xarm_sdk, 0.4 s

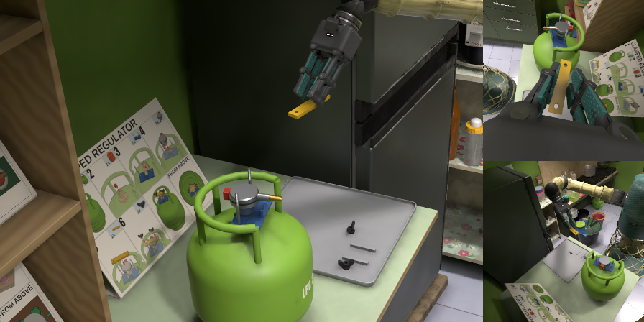R 708 -218 412, 20 71 -68, 96 -27 -1, 23. Camera 131 1133 1167, 41 -74 -53, -89 -45 -7
arm.set_servo_cartesian([707.8, -217.7, 411.7, -179.5, -47.4, 73.8])
arm.set_gripper_position(176)

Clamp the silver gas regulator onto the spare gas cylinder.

arm.set_servo_cartesian([745.7, -121.1, 436.6, -179.9, -47.4, 87.7])
arm.set_gripper_position(3)
